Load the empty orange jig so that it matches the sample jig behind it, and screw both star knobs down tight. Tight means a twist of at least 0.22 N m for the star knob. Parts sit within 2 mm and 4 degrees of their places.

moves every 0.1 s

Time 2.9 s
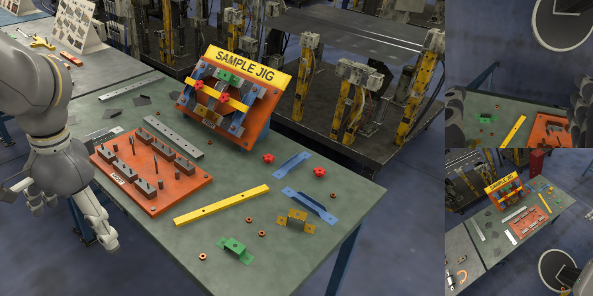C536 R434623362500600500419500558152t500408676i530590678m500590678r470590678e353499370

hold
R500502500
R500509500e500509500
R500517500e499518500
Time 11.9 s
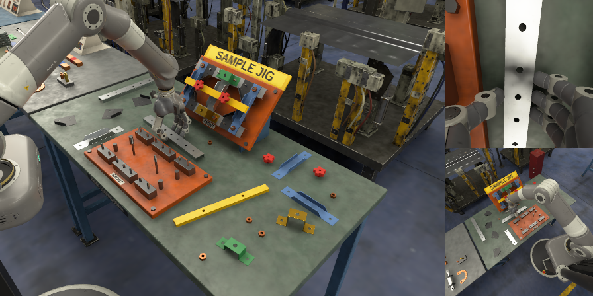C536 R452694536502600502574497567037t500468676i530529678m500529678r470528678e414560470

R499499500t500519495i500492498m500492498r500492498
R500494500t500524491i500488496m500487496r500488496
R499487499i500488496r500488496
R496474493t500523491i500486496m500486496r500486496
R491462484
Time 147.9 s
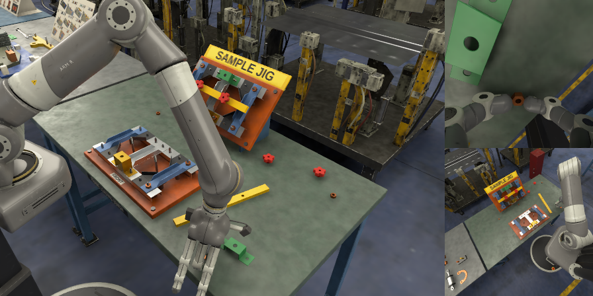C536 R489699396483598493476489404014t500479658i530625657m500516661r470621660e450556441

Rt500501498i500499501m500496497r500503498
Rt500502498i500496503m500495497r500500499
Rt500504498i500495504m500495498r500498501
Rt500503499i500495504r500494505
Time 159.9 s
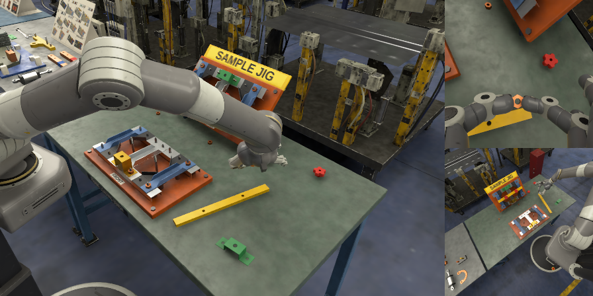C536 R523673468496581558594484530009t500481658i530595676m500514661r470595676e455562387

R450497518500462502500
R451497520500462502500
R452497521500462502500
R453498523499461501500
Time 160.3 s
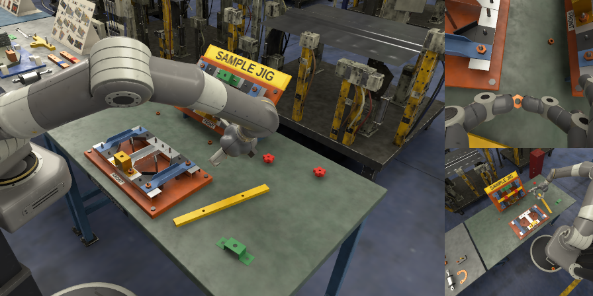C536 R501672476465581547563484576009t500481658i530595676m500514661r470595676e458564393

R454498524499462501500
R454498525499462501500e509507535
R454498526499462501500
R456499527499462501500
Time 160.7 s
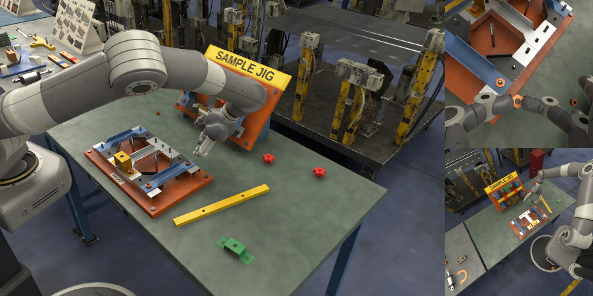C536 R480671485446582520512484598009t500481658i530595676m500514661r470595676e460565408

R457499529499462501500
R457499530499462501500
R457499531499463501500
R458500532499463500500
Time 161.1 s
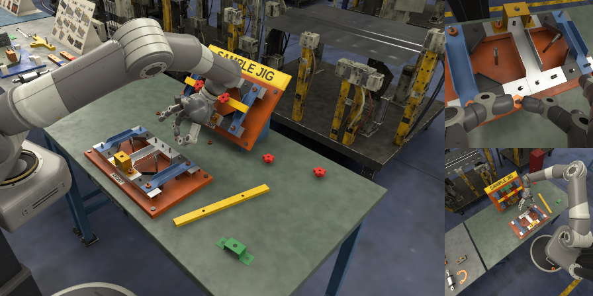C536 R461670497443581487457484589009t500481658i530595676m500514661r470595676e459566430

R459501533499463500500e488507556
R460501533499463500500e484508557
R460502534499462500500e477506558
R461502535500463499500e472505557
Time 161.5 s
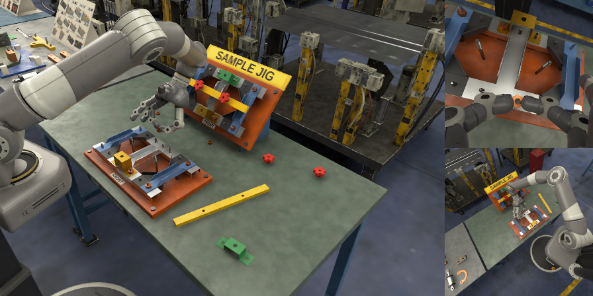C536 R444670511460581458415485551009t500481658i530595676m500514661r470595676e451569454

R461504535500463499500e468506555
R464506532500465499500e467506549
R466508529500468500500e467507543
R475510523500475500500e474508532
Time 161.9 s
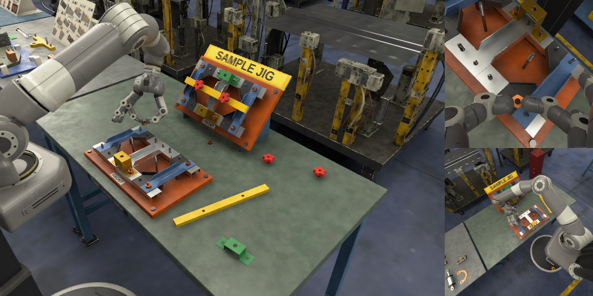C536 R428673524487581443401485501009t500481658i530595676m500514661r470595676e437572475

R484511515500483499500
R493509507500492499500
Rt500506496i500499500m500490494r500499500
R500500500t500504498m500493497
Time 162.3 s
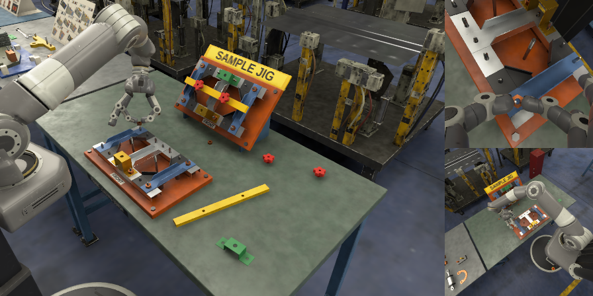C536 R424677528497581441402486485009t500481658i530594676m500514661r470594676e432574482

Ri500501500m500494497r500501500
Ri500502499r500503499
R500501500502500500500i500502499
R500502500503499500500i500502499r500502499
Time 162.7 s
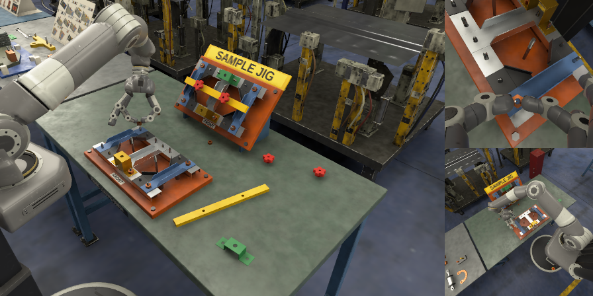C536 R423677528497582442402486485009t500481658i530596676m500514661r470596676e432574481

R501503500503499500500
R500505500503499500500
R500508500
R500510500
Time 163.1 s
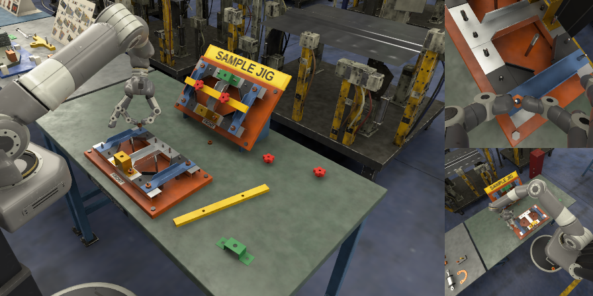C536 R423679528498584445402486483009t500481658i530597675m500514661r470597675e434574480

R500511500
R500511500
R500507500
R500503500
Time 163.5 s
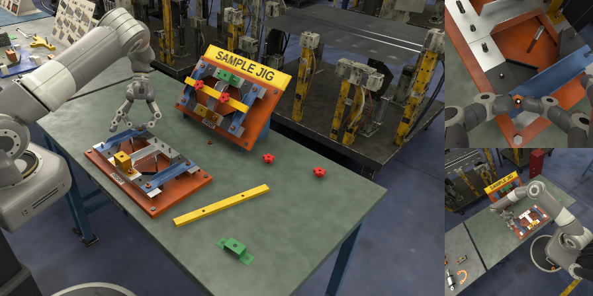C536 R424683528498584445402486483009t500481658i530597675m500514661r470597675e434576481

hold
hold
Rt500503499m500496498
Rt500501500m500499500
Rt500499500m500501500
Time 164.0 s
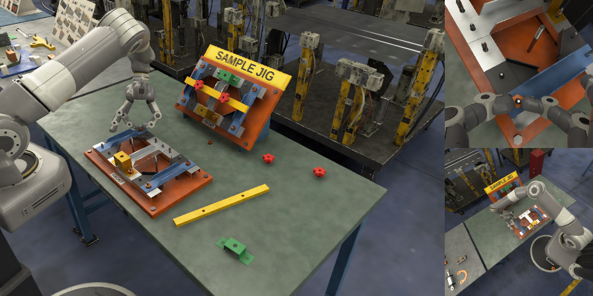C536 R424683528498584446402486483010t500481658i530597675m500514661r470597675e434576481

Rt500497500m500503500
Rt500496500m500504500
Rt500495500i500510495m500507500r500510495
Rt500498499i500516490m500505499r500519489
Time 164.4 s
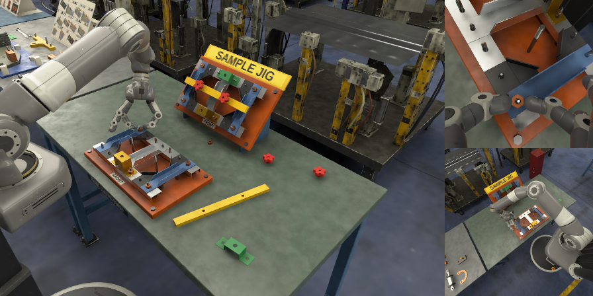C536 R424684528498584446402486483019t500477658i530603672m500519661r470603672e434576481

Rt500499500i500516490r500519488
Ri500515490r500515489
Ri500510493r500510492
R500496500i500508493
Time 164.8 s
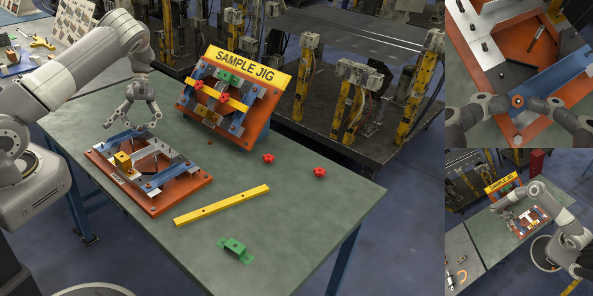C536 R424683528498584446402486483021t500476658i530620661m500521660r470622659e434576481

R500485500i500505496r500504497
R500477501501502500500i500504497
R502479506502506500500e503492493
R504486513504513500500
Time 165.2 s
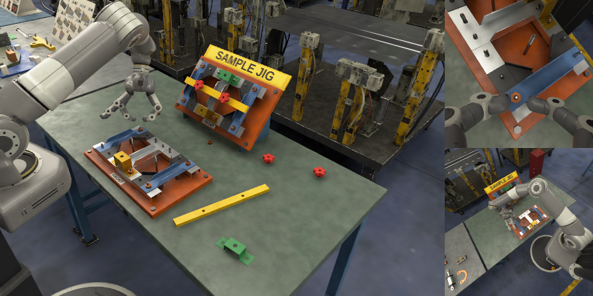C536 R424675530494585448401487489021t500476658i530625657m500521660r470625657e434572479

R506496523507522500500
R507503532510529499500t500496500m500505500
R508507538512534497500
R508508543514537495500e516512489
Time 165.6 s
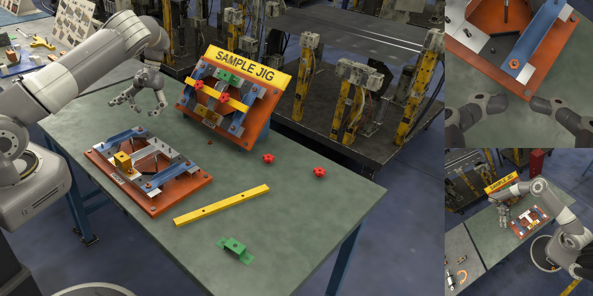C536 R426677546478592468406489532028t500473658i530625657m500525660r470625657e439576476

R508509545514538493500e514510490
R508511546513539492500
R507514546511538490500e498501503
R506516544509537489500e484492513
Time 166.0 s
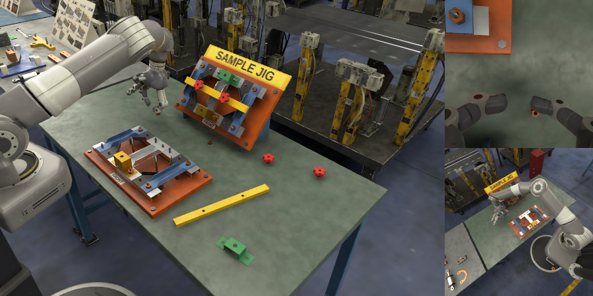C536 R429682566481598496437491577030t500472658i530625657m500526660r470625657e441580476

R505519543508535488500e475492521
R505521540507532488500
R503522529505524491500
R502519517503514495500
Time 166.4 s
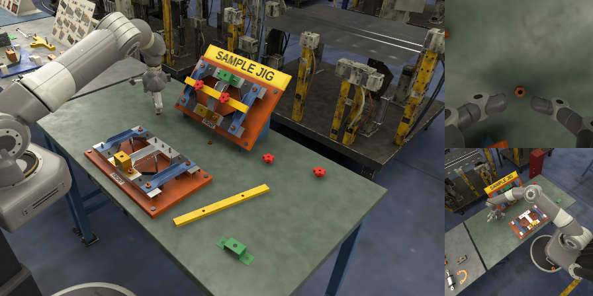C536 R431691581496600508473492596030t500472658i530625657m500526660r470625657e431580485

R501511508502506497500
hold
hold
R501501500
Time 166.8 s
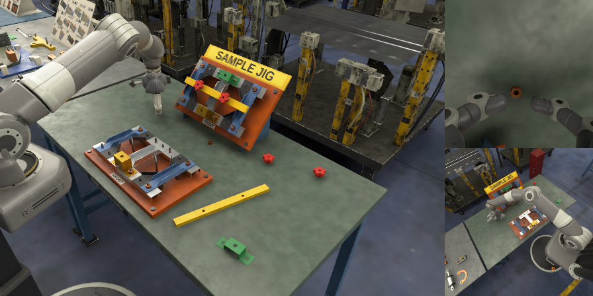C536 R431693582498600509476491597030t500472658i530625657m500526660r470625657e429582487

R500506500500497500500
R500511500500495500500
R500512500
R500509500
